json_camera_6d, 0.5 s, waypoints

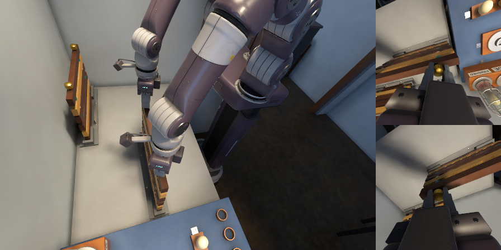R -157 -88 650, -19 62 76, 7 78 -62, 24. L -76 123 501, -19 61 77, -17 75 -64, 24. Base. Camera 1522, 19 -62 -76
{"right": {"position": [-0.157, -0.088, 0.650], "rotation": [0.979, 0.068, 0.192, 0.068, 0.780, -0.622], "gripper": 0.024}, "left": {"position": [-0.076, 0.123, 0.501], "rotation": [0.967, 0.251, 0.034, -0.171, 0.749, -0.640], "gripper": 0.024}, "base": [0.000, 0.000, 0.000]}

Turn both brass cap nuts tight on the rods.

{"right": {"position": [-0.156, -0.088, 0.651], "rotation": [0.541, 0.714, -0.444, -0.817, 0.323, -0.477], "gripper": 0.000}, "left": {"position": [-0.077, 0.123, 0.501], "rotation": [0.329, 0.773, -0.542, -0.926, 0.153, -0.345], "gripper": 0.000}, "base": [0.000, 0.000, 0.000]}
